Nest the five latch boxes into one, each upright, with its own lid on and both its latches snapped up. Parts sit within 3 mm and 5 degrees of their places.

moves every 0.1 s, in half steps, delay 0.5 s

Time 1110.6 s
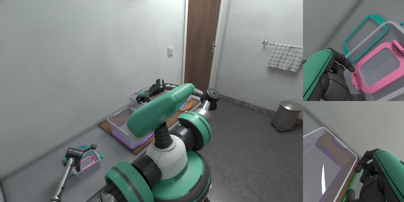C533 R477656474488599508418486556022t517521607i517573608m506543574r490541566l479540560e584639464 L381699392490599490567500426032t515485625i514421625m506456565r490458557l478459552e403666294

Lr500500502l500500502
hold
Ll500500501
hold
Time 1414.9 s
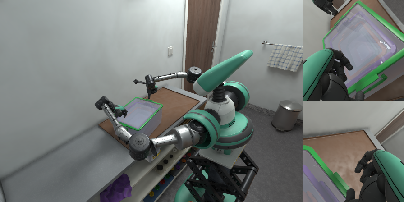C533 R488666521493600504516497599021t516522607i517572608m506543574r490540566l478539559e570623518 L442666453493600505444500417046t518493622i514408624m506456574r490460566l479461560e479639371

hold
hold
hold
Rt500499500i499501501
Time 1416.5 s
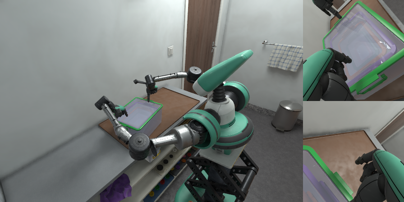C533 R488666521493600504516497599071t516488623i515604624m506543574r490540566l478539559e570623518 L442666453493600505444500417072t515513623i516395624m506456574r490460566l479461560e479639371

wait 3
R500498500500498500500t501503501i500497501 L500498500500496497500t500497501i499502500
R501498501499494501500 L500498500500492497500
R501496501499490504500t500503501 L500496497500486494500
R503496503499486504500 L499494496500478492500
R503494503497482506500 L497494494503470489500i500496499
R504494504496478507500 L497494494503466489500
R504494504496474507500 L497492494503466489500
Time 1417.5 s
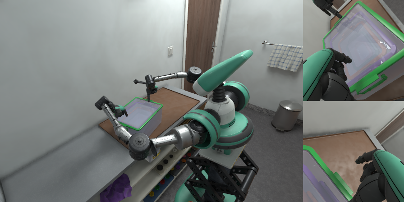C533 R488666521493600504515497599070t515488623i515604624m506543574r490540566l478539559e570623518 L442666453494600505446501416069t515511623i515398625m506456574r490460566l479461560e479639370

R503494506496472507500 L497492494504466487500
R503494506494472508500 L497494494503464486500
R503494506496472510500e539500532 L497494494503464486500
R504496507496472510500 L497496494502466487500
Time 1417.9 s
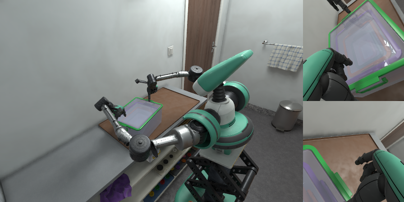C533 R488666522489599501504499600068t515490624i515603624m506543574r490540566l478539559e575623523 L442665453499600505461505408067t515510624i515400625m506456574r490460566l479461560e481640367

R504496507494472508500 L496498493503466489500
R503498506494472508500 L496498493503464489500
R503500506496472507500 L499500493503464486500
R503500506497474508500 L499500493503466486500
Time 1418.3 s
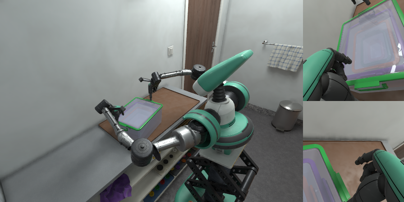C533 R488664523484599495483502599068t515491624i515603624m506543574r490540566l478539559e582623530 L441664452507599508487509401068t515510624i515397625m506456574r490460566l479461560e483640362

R503500506496474510500 L497500494502466487500
R503500506494472508500 L497500494502464487500
R504502507494472508500e531512518 L499500493503464489500
R503504506494472508500 L497504491504464487500
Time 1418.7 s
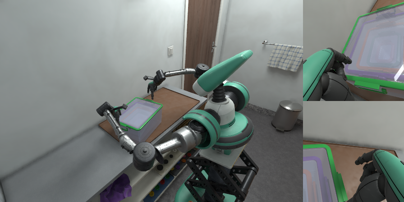C533 R489664524479597488463504593068t515491624i515603624m506543574r490540566l478539559e590625536 L441663450513598513514511402068t515510624i515397625m506456574r490460566l479461560e486641357

R503504506496472510500 L499506493503466486500
R503508506497472508500 L497508494502466487500
R501508507496474507500 L497508494502464487500
R501510507494474508500 L499510493502464487500
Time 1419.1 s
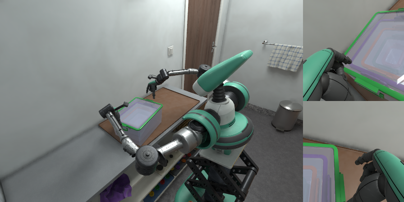C533 R489664525477595480445504583068t515491624i515603624m506543574r490540566l478539559e597629540 L440663449519596519540510409068t515510624i515397625m506456574r490460566l479461560e489641352

R500508506494476508500 L499512493503466489500
R503508506497480506500 L499510493503470489500
R503506503497484506500 L499508496502474490500
R500504503499488504500 L500506497502482493500
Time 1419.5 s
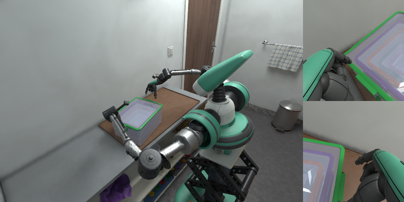C533 R490665526476593473429502570068t515491624i515603624m506543574r490540566l478539559e602633543 L440665448522594526563507423068t515510624i515397625m506456574r490460566l479461560e491642349

R500502503499492501500 L501504499501488496500
hold
hold
hold
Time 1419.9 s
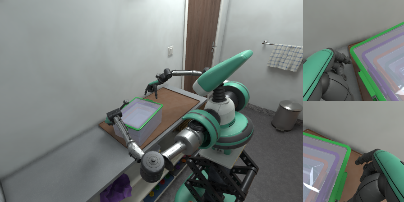C533 R490667526477591466418501557068t515491624i515603624m506543574r490540566l478539559e605637545 L440667447523591534580502440068t515510624i515397625m506456574r490460566l479461560e494642346

R500510497 L503506500499500499500
R500520497 L507516502
R499536499e504508501 L507532502
R499544499 L504540501
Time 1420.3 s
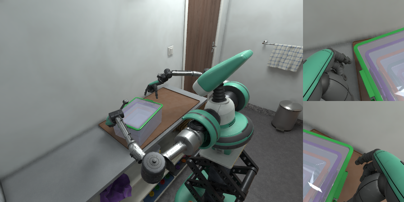C533 R490668527477591464415500553068t515491624i515603624m506543574r490540566l478539559e606638545 L440668447522591536585501447068t515510624i515397625m506456574r490460566l479461560e494642346

R497546497 L504542504
R496542493 L507538507
R493530487 L508528511
R490518484 L510516513
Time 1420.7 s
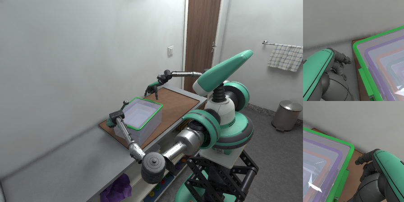C533 R490672526478591464415500553068t515491624i515603624m506543574r490540566l478539559e606639545 L441671447523591536585500447068t515510624i515397625m506456574r490460566l479461560e494642345

R490508484 L510506513
R493502490 L507502510
R497500494
hold
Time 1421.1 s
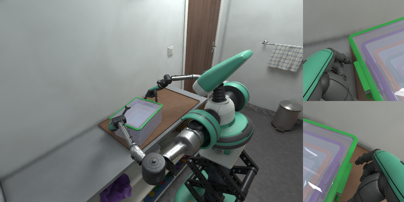C533 R489680525478591464415500553068t515491624i515603624m506543574r490540566l478539559e605643545 L442679449523591536584500446068t515510624i515397625m506456574r490460566l479461560e494643345

L501498501
hold
Rt500503500i500493501 Lt500495501
Rt500508501i500491501 Lt500493501
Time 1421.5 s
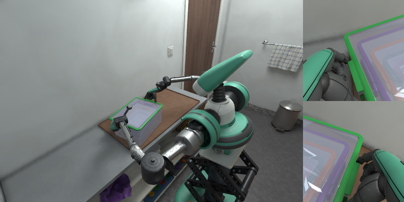C533 R487682523477591464415500553068t515491624i515603624m506543574r490540566l478539559e603643544 L443680451523591536585500447068t515510624i515397625m506456574r490460566l479461560e494643346

Rt500506501
Rt500505500i500496500 Lt500496500
Rt500503500i500499500 Lt500497500
Lt500497500
Rt500501500i500496500 Li500504501l500500499
Rt500505501i500491501m500500498r500500498l500501498 Lt500495500i500508502m501500497r500500497l500500497
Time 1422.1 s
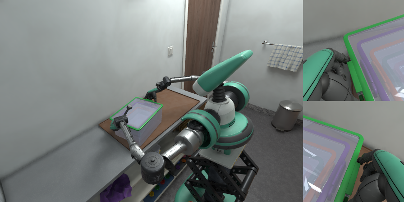C533 R487682522477591464415500553059t515496625i515595625m506543574r490540566l478539559e603643544 L443680451523591536585500447063t515504625i515397625m506456574r490460566l479461560e494643346

Rt500506501i500491501m500500497r500500497l501500497 Li500508502l501500497
Rt500507501i500490501m500500497l501501497 Lt500493501i500508502m500500497
Ri500491501m500500497r500500497l501501498 Lt500492500m500500497r500500497l501499498
R503498503m500500497r500500497l500500498 L499498496m500500497l500500498
R507498507m500500497l500500498 L497498491m500500497r500500497l500500498
R510496510t500507501m500500497r500500497l500500498 L495496489m500500497r500500497l500500498
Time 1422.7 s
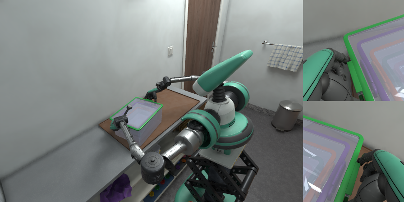C533 R487682523477591464415500553055t515498625i515593625m506543573r490540565l478539558e603643544 L443680451523591536585500447056t515499625i515401625m506456573r490460565l478461558e494643346

R510494510 L495494489t499493501m500500497l500499498
R507490510m500500497r500501498l500501498 L495492489
R507488510 L493490490m500499498r499499499l500499499
R506486509 L494486491
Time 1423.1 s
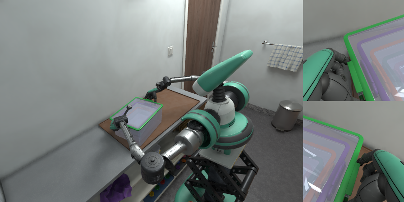C533 R487682523477591464415500553055t515498625i515593625m506543569r490540561l479540555e604643544 L443680451523591536584500446055t516499624i515401626m506456569r490460561l479460555e494643346

R504486504t499507500m500501499r499501499 L496486493
R503486503 L497486494r500499499l500500499
R501488501 L497488497
R501492501 L497492497
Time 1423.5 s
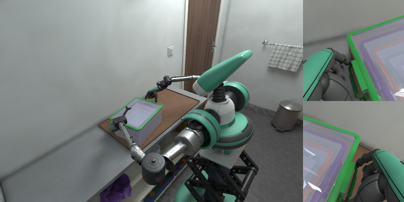C533 R489680525477591464416500553054t516499625i515593626m506544566r490541559l479541553e605643545 L442679449523591536584500446053t516498625i515403626m506456566r490460559l479460553e495643345

hold
hold
hold
Rt499506501i501494501 Lt499495500i500503500r500499500
